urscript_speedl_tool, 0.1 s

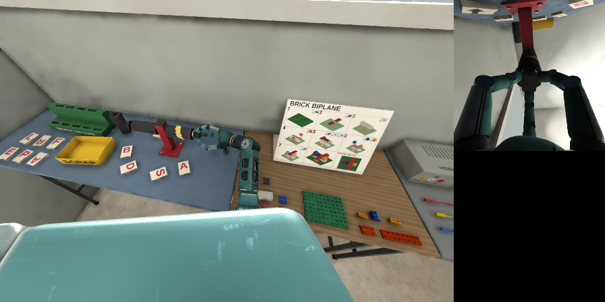R -122 507 486, -98 1 19, -16 -57 -80, 31, tips 0 -24 151, 20 11 151, -22 13 151. Base. Head 86 52. Camera 653, 0 79 61, 100 0 0

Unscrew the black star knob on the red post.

speedl(in_tool([0.001, 0.005, -0.004, -0.02, -0.01, -1.60]), a=5)
rq_move(227)
set_thumb([0.000, 0.000, 0.000])
set_index([0.000, 0.000, 0.000])
set_middle([0.000, 0.000, 0.000])
set_base([0.000, 0.000, 0.00])
set_head([0.00, 0.00])
